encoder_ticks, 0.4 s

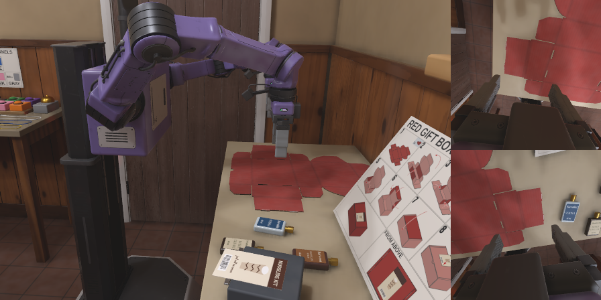R joints 144 37 40 101 -26 -89 65, 499 -214 942, 0 0 -100, 1 -100 0, 94. L joints 98 46 97 101 -36 -128 103, 495 176 942, 0 0 -100, 1 -100 0, 94. Torso joints 625. Base. Camera 416 -1096 1245, -6 94 -34, 100 7 2
3681,2471,2502,3200,1757,1040,2790,94,3168,2566,3157,3196,1638,596,3214,94,625,0,0,2048

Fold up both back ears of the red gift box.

3608,2436,2507,3135,1734,1074,2757,54,3115,2540,3164,3138,1567,626,3158,54,625,0,0,2048
